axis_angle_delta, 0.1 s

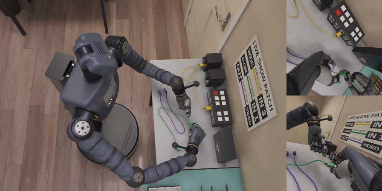R 578 49 924, -17 62 -76, 28 77 57, 0, tips 15 36 124, 18 57 125, 7 44 67, -10 41 59, -21 41 53. L 539 106 942, 47 -79 -40, -19 -54 82, 18, tips 15 -24 124, 15 -70 125, 6 -43 74, -10 -40 66, -21 -39 59. Base. Camera 388 -413 2322, -9 37 -93, 95 31 3

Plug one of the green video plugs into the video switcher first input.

right position: 0.0 0.4 0.4; rotation: 0.76 0.09 0.64 0.5; thumb: 0.3 1.5 -0.5; index: 0.1 -1.5 -0.6; middle: 0.0 0.0 -0.2; ring: 0.0 0.1 -0.2; little: 0.0 0.0 -0.1
left position: 0.0 -0.1 0.0; gripper: 1.8; thumb: 0.0 0.0 0.0; index: 0.0 0.1 0.0; middle: 0.0 0.0 0.1; ring: 0.0 0.0 0.0; little: 0.0 0.0 0.0
base: 0.0 0.0 0.0
